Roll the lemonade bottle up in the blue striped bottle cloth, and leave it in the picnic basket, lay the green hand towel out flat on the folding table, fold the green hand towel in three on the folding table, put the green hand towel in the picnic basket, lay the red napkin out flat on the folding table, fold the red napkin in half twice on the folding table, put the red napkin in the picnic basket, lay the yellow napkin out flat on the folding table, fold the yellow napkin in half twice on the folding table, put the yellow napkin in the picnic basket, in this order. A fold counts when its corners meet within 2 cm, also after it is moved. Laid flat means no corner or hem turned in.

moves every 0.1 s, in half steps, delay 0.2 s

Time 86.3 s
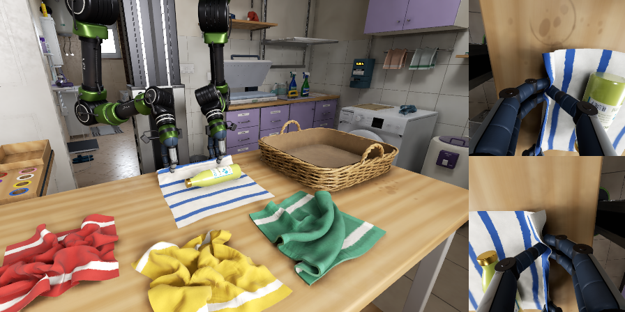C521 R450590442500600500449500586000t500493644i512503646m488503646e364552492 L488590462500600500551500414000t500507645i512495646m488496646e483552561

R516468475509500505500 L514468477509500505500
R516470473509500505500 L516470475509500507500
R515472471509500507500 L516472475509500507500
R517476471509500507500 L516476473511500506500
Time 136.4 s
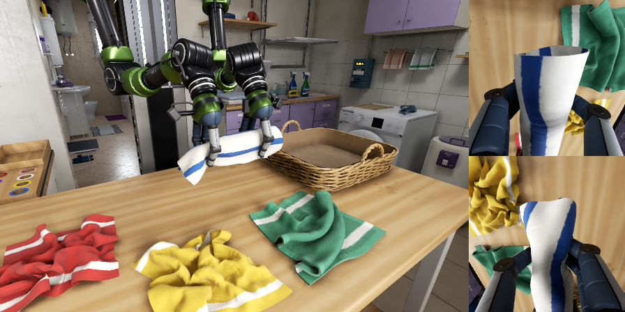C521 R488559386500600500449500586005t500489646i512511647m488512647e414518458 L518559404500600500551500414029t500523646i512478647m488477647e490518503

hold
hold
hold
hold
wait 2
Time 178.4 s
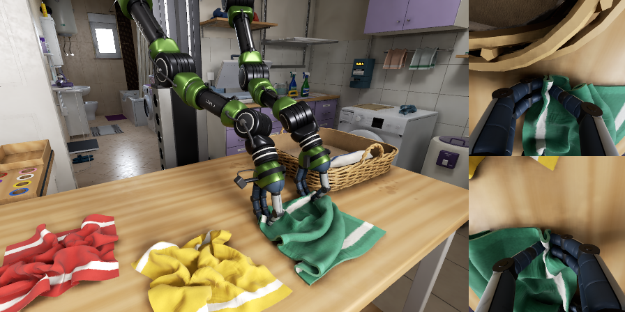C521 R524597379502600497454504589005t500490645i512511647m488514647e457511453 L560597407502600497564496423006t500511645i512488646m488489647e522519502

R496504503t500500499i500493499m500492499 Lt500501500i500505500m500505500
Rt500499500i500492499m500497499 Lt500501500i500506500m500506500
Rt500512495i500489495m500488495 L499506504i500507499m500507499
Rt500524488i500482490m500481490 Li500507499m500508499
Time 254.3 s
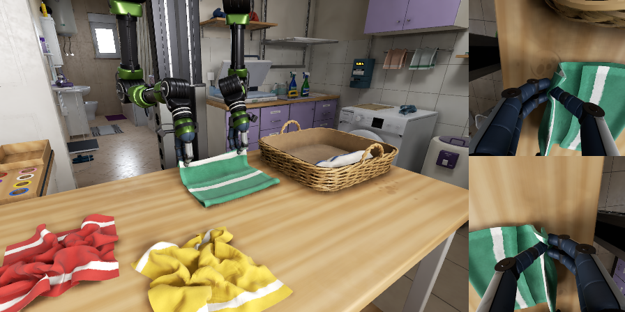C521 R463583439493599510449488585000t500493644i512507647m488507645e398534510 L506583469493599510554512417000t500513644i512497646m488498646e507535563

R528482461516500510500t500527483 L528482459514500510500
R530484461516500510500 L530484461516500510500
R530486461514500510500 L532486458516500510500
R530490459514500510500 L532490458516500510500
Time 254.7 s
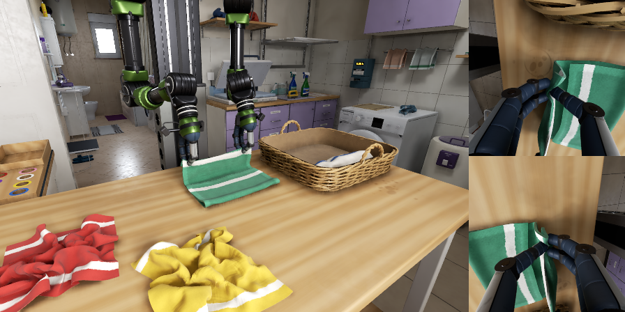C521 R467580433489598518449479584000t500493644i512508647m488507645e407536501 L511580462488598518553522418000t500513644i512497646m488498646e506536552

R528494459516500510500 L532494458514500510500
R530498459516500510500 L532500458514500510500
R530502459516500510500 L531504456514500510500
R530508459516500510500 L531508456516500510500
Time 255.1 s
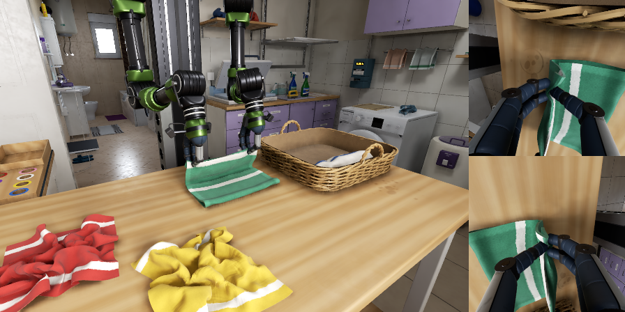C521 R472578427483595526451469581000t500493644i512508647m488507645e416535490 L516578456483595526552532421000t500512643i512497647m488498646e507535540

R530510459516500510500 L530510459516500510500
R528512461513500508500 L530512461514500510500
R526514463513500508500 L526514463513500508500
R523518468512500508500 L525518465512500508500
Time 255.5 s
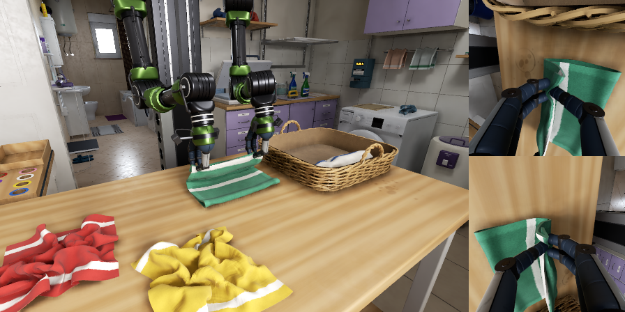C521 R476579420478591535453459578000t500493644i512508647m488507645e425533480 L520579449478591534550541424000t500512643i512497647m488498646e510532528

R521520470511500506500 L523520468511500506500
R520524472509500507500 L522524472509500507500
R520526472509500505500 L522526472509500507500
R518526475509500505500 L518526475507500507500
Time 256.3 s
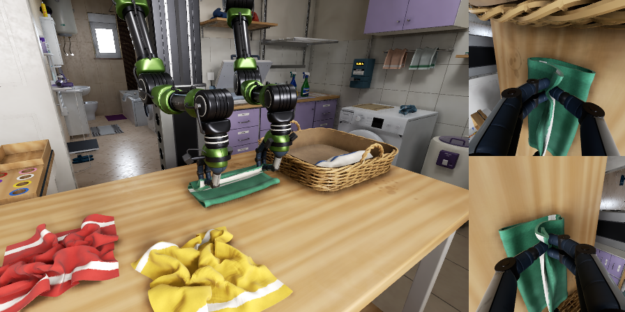C521 R484586410472584546456446572000t500493644i512508647m488507645e437526464 L528586438470584545546554430000t500512643i512496647m488498646e516525510

R508516488502500502500 L509518490
R505512493502500502500 L507512493
hold
L502500500
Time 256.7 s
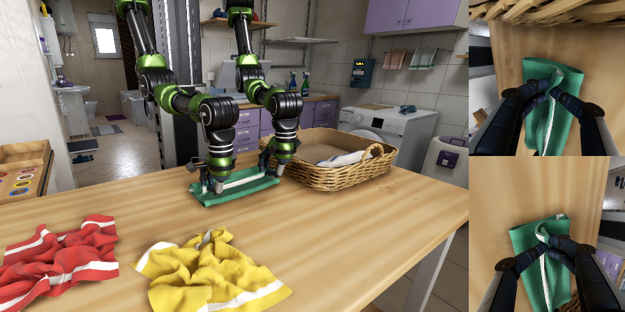C521 R485590407470582548457443570000t500493644i512508647m488507645e440523460 L530590436469582548545557431000t500512643i512496647m488498646e518522505

hold
hold
hold
hold
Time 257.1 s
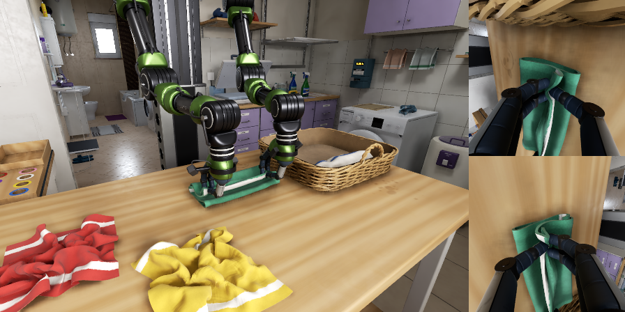C521 R486591407470582549458442570000t500493644i512508647m488507645e441522459 L530591435468582548545557432000t500512643i512496647m488498646e518521504

Lt500476488i500491499m500491499
Li500490500
Li500486503m500486503
Lt500484491i500483503m500482503
Li500483501m500482502
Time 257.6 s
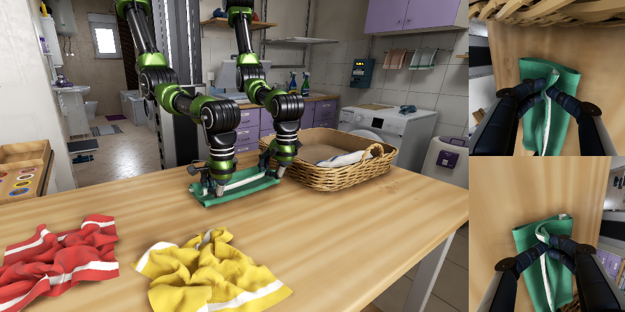C521 R486591407470582549458442570000t500493644i512508647m488507645e441522459 L530591435468582548545557432000t500504641i512487647m488488647e518521504

Li500485500m500485500
Li500485499m500485499
Li500485498m500485498
Li500485498m500484498
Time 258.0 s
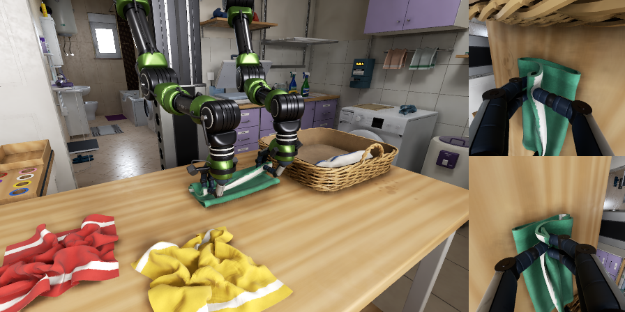C521 R486591407470582549458442570000t500493644i512508647m488507645e441522459 L530591435469582548545557432003t500488632i512468650m488468650e518521504

Li500486498m500485498
Li500490498
Lm500495499
hold
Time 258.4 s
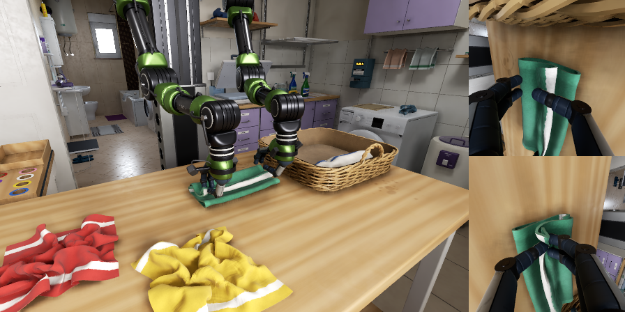C521 R486591407470582549458442570000t500493644i512508647m488507645e441522459 L530591435469582548545557432019t500488632i512451648m488451648e518521504

hold
Rt500525486i500509499m500512501
Ri500512501m500515503
Ri500516502m500519504
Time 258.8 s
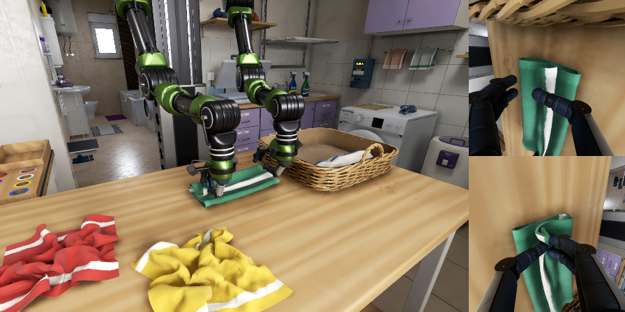C521 R486591407470582549458442570000t500493644i512508647m488507645e441522459 L530591435469582548545557432025t500488632i512446646m488446647e518521504

Ri500517502m500519503
Ri500517500m500518501
Ri500516500m500516500
Ri500515498m500515498
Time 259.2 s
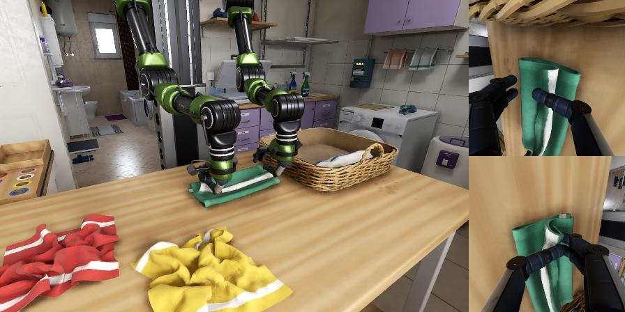C521 R486591407470582549458442570000t500517631i512529650m488530650e441522459 L530591435469582548545557432025t500488632i512446646m488446647e518521504

Ri500515498m500515498
Ri500514498m500513498
Rm500509498
Ri500505499
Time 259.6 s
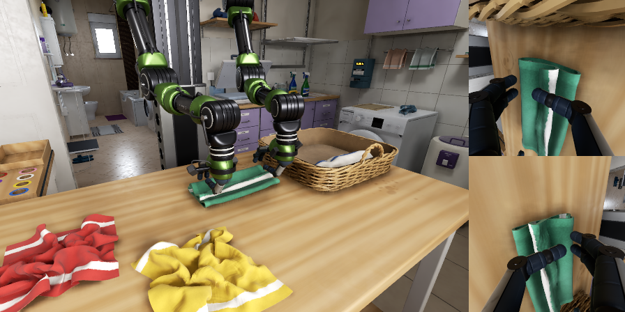C521 R486591407470582549458442570012t500518630i512547648m488548648e441522459 L530591435469582548545557432025t500488632i512446646m488446647e518521504

hold
hold
R501494504491500495500t500469513i500484499m500484500 L496494503493500495500t500534513i500515500m500514500
R501488508484500490500t500440515i500487499m500487500 L495488505486500490500t500551514i500513500m500513500
R500484512477500486500i500490500 L491484508479500485500
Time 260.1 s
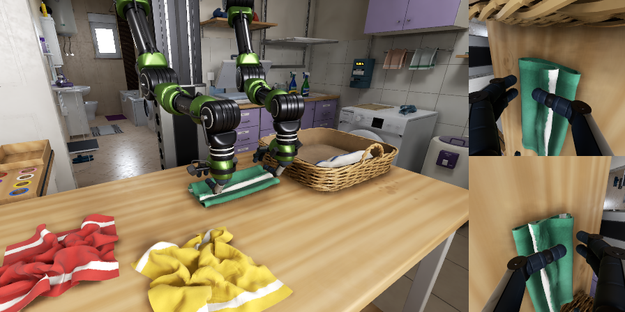C521 R486591407470582549458442570019t500518630i512554647m488554646e441522459 L530591435469582548545557432025t500488632i512446646m488446647e518521504

R498482514475498484500 L491482510475500484500t500530503
R498484514475498484500 L491484510475502484500t500513500
R500486512475498484500 L491486510475502484500
R500488510475500484500 L491488508475500484500
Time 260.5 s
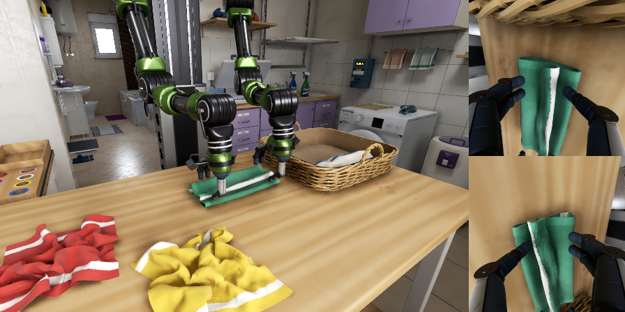C521 R486589408475588541454452575062t500462645i512542647m488542647e437526465 L529589435474588540548548427061t500536646i512458646m488458647e516525510

R500488510475500484500 L491490508475500484500
R500490512475500484500 L491490508475500484500
R500490514475500484500 L489492510475500484500
R499492516475500484500 L490492512475500484500
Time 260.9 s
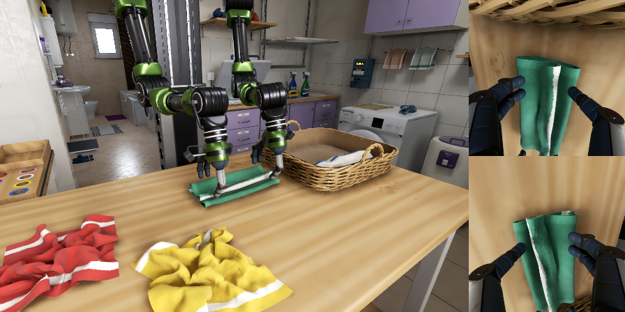C521 R486587409483595528450467580066t500458645i512541647m488542647e431531473 L528587436482594528552533421066t500542646i512458646m488459647e512530520

R498492514473500484500 L490494512475500484500
R498494514473500484500 L490494512475500484500
R498496512475500486500 L490494512475500486500
R498498511482500489500 L493496509482500489500
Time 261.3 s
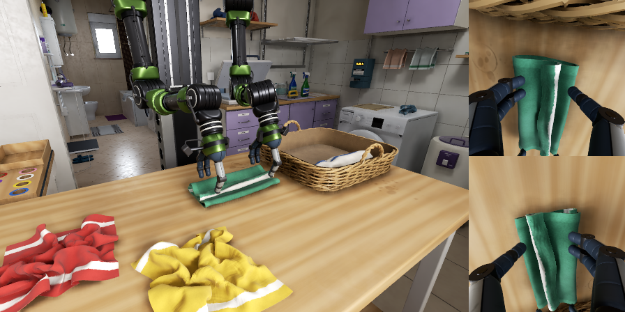C521 R486586410491599514448483584066t500458645i512541647m488542647e424533482 L527586437491599515554517417067t500542646i512458646m488459647e510533529

hold
R501498504
hold
hold
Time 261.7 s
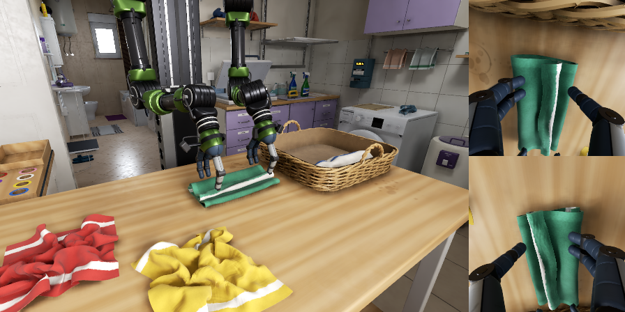C521 R486586412498600503447496585066t500458645i512541647m488542647e419535488 L526586438498600504554505416067t500542646i512458646m488459647e508534537

hold
L498498502
hold
hold
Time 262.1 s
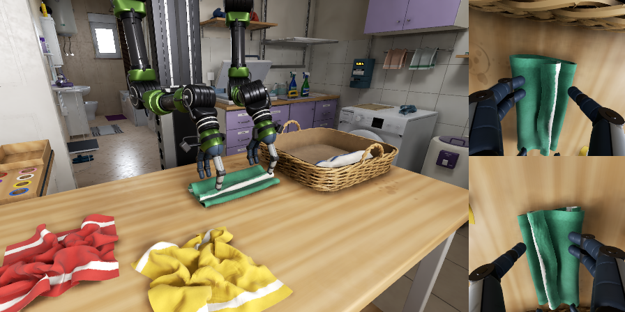C521 R487586412498600503447497585066t500458645i512541647m488542647e419535488 L526586438498600503555504416067t500542646i512458646m488459647e508534537

hold
R498506502 L498506502
R498514502502500502500 L498514502
R498520502 L498520502502500502500
R498520502 L500522502
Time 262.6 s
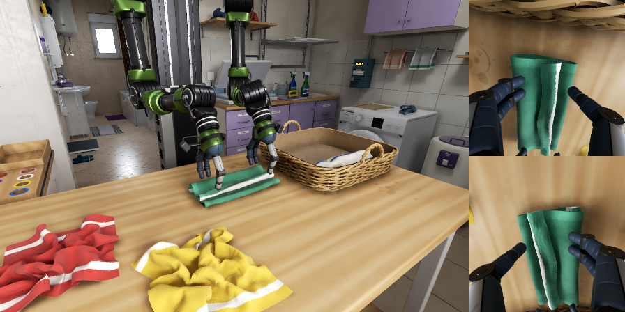C521 R487586412498600503447497585066t500458645i512541647m488542647e419535488 L526586438498600503555504416067t500542646i512458646m488459647e508534537

R499520504 L500522500
R499520504502500502500 L500520500
R499516504
L498508502
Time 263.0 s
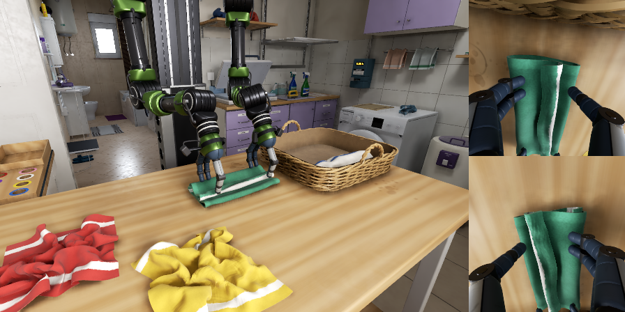C521 R486589412498600504447496585066t500458645i512541647m488542647e419535488 L526589438497600505554505416067t500542646i512458646m488459647e508534536

hold
hold
hold
hold
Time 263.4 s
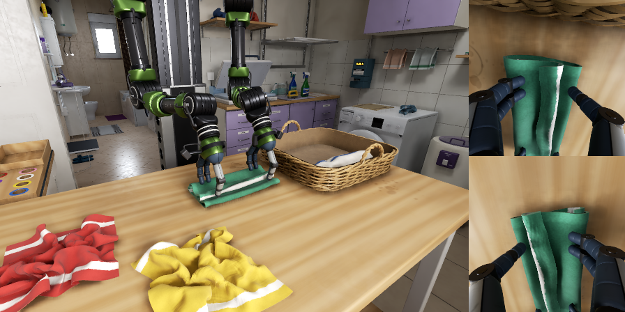C521 R486591412497600505447494585066t500458645i512541647m488542647e419535488 L526591438497600505555505416067t500542646i512458646m488459647e508534536

R500502502 L500500502
R500504502 L500504502
R500506502 L500506502
R498508502 L500508502
R498508502 L500508502
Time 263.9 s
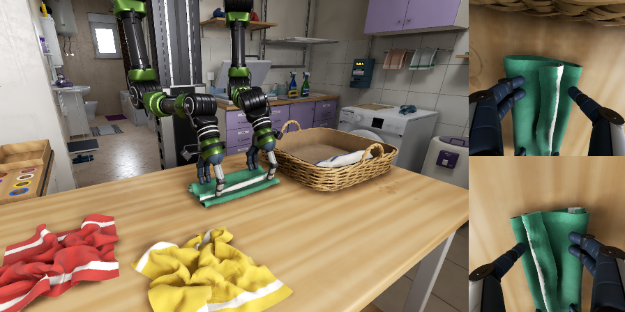C521 R486592412497600505447494585066t500458645i512541647m488542647e419535487 L526592438497600505554505416067t500542646i512458646m488459647e508534536

R498508502 L498508502
R500508500 L498508502
R500508500 L498508502
R500508502 L498508502
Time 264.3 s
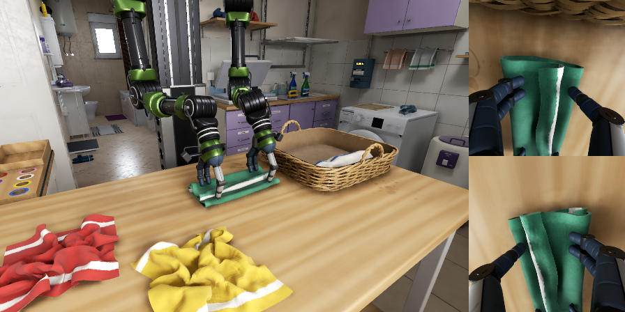C521 R486593412497600505447494585066t500458645i512541647m488542647e419535488 L526593438497600505554505416067t500542646i512458646m488459647e508534536

R498508502 L500508502
R498508502 L500508502
R498508502 L500508502
R500510502 L500510500
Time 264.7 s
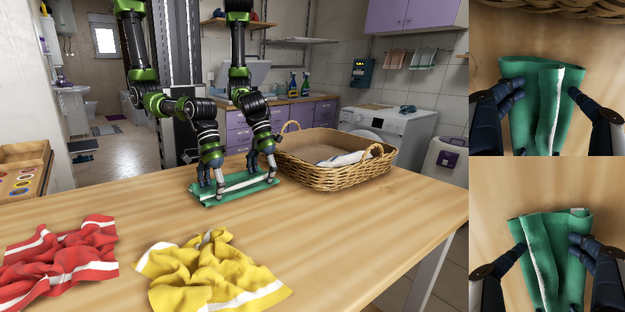C521 R486595412497600505447494585066t500458645i512541647m488542647e420535487 L526595438497600505554505416067t500542646i512458646m488459647e508534536

R500510502t500499501 L500510502i500501500
R500498502 L500498502
hold
hold
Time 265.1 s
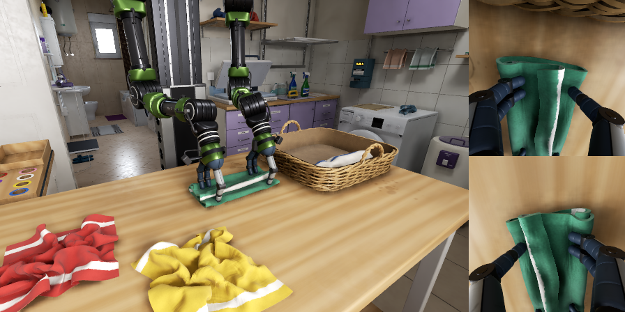C521 R486596412497600505447494585066t500459645i512541647m488542646e420535487 L526596438497600504555505416067t500542646i512458646m488459647e508534536

Rt500499500m500499500
Ri500500499
R498500502t500498500
Li500502501
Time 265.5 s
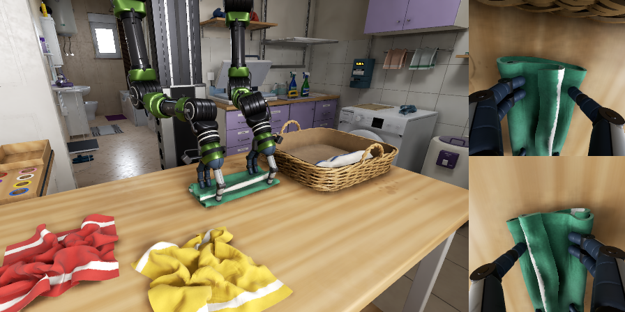C521 R487595412497600505447494585066t500458646i512541646m488541646e420535487 L526595438497600505555505416067t500542646i512458646m488459647e508534536

Lm500500499
L498502500
R500502500i500500501 Li500501500
hold
L500502502
Rm500499501 Li500501499
Ri500499500 Lm500501501
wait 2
Rt500489499i500509500m500509500 Lt500509499i500491500m500491500
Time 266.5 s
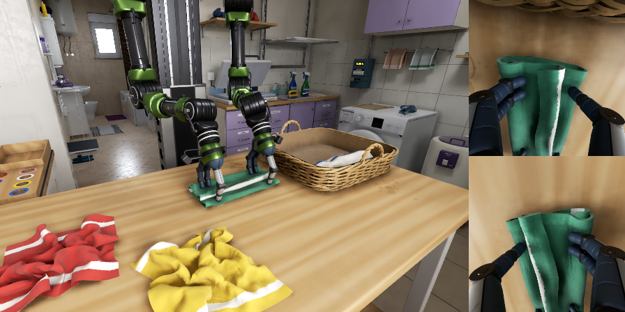C521 R486595412497600505447494585066t500458646i512541647m488541647e420535487 L526595438497600505555505416066t500542646i512459646m488459647e508534536

R498502502t500486499i500512500m500512499 Lt500513499i500488500m500488500
Rt500486499i500513500m500514499 Lt500513499i500487500m500487500
R498502502t500490499i500510499m500511499 L498502502t500510500i500490500m500489500
Rt500500501i500507499m500507499 L498502502t500501501i500493500
Rt500504501 L498502502500500500500t500497501i500496500
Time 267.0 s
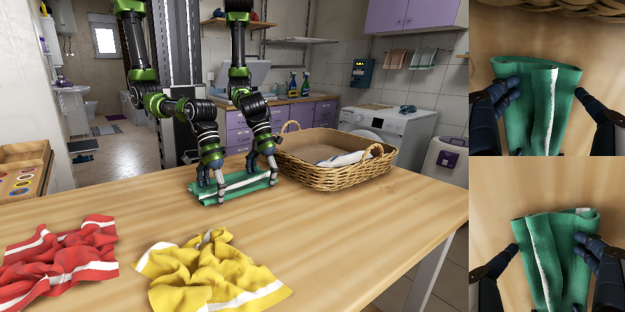C521 R486596412497600505447494585090t500445645i512552647m488552647e420535487 L526596438497600505555506416089t500554645i512448646m488448647e508534536

R498502502i500501500 Li500499499m500498499
Rt500503500i500499500m500500499 Lt500497500i500501500m500500499
Ri500498500m500499500
Rt500501500i500497501m500498501 Li500502500m500502500
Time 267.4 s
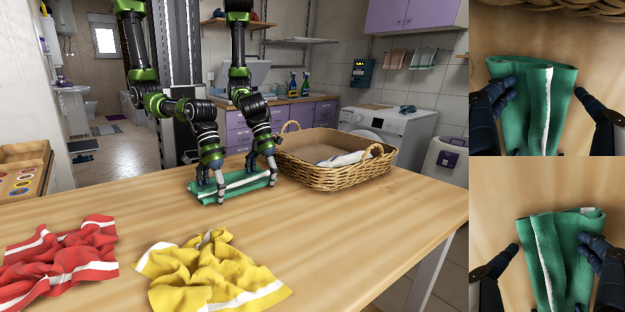C521 R486596412497600505447494585092t500447646i512556646m488556646e420535487 L526596438497600505555506416092t500553646i512444646m488444646e508534536

Ri500497501m500497501 L498502502t500494500i500506501m500506501
R500502502i500496501m500496501 Lt500486500i500513501m500513501
Ri500495501m500496501 Lt500481499i500517501m500516501
Rm500496501 Lt500487499i500513500m500513500
Ri500495500m500496500 Lt500492499i500511499m500511499
